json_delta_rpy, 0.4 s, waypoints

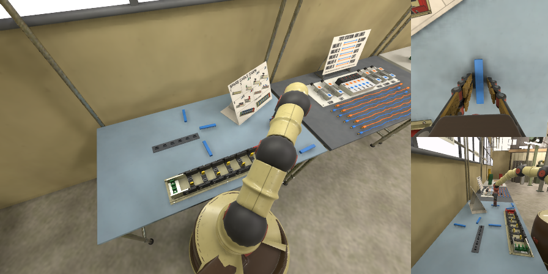R 361 -713 842, -1 0 -100, -33 -94 0, 38. Base. Camera 35 138 1732, 48 -34 -81, -59 -81 0

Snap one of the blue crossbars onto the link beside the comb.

{"arm": {"position": {"x": 0.2, "y": -0.6, "z": -1.1}, "rotation": {"roll": -0.2, "pitch": -0.3, "yaw": 0.0}, "grip": 0.08}, "base": {"forward": 0.1, "left": 0.0, "turn_left": 0.0}}
